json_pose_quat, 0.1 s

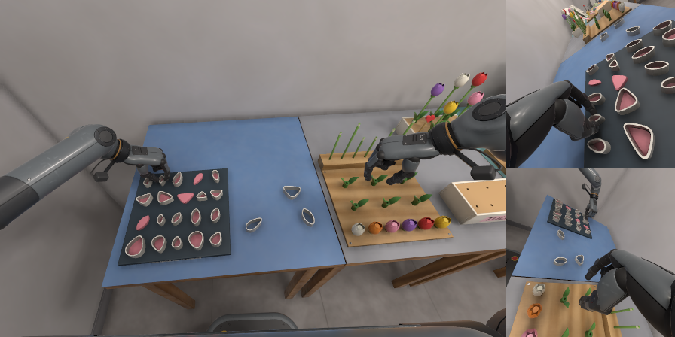R 436 -322 174, -2 0 -100, 45 89 0, 19, tips 16 22 124, 26 71 125, 6 44 75, -13 40 67. L 552 280 35, 2 -2 -100, -37 93 -2, 3, tips 17 -33 124, 25 -60 125, 6 -45 65, -13 -42 58. Base. Head -2 52. Camera 125 -2 617, 61 -2 -79, -3 -100 0
{"right": {"position": [0.436, -0.322, 0.174], "rotation": [0.008, -0.234, -0.972, 0.000], "gripper": 0.019, "thumb": [0.016, 0.022, 0.124], "index": [0.026, 0.071, 0.125], "middle": [0.006, 0.044, 0.075], "ring": [-0.013, 0.040, 0.067]}, "left": {"position": [0.552, 0.280, 0.035], "rotation": [0.006, -0.190, 0.982, -0.010], "gripper": 0.003, "thumb": [0.017, -0.033, 0.124], "index": [0.025, -0.060, 0.125], "middle": [0.006, -0.045, 0.065], "ring": [-0.013, -0.042, 0.058]}, "base": [0.000, 0.000, 0.000], "head": [-0.030, 0.909]}

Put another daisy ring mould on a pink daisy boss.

{"right": {"thumb": [0.016, 0.021, 0.124], "index": [0.025, 0.071, 0.125], "middle": [0.006, 0.044, 0.074], "ring": [-0.013, 0.040, 0.066]}, "left": {"position": [0.553, 0.280, 0.035], "thumb": [0.017, -0.032, 0.124], "index": [0.025, -0.061, 0.125]}, "head": [-0.033, 0.908]}
